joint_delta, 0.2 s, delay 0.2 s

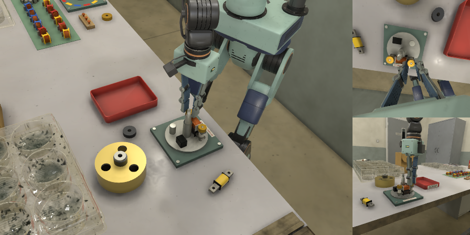R joints 25 38 47 111 -38 48 -138, 473 92 87, -1 -1 -100, 2 -100 1, 21. Torso joints 319. Base. Camera 1084 451 755, -59 -39 -71, -59 80 5

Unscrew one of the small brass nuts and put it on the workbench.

R532524548501454520302491 B500500500
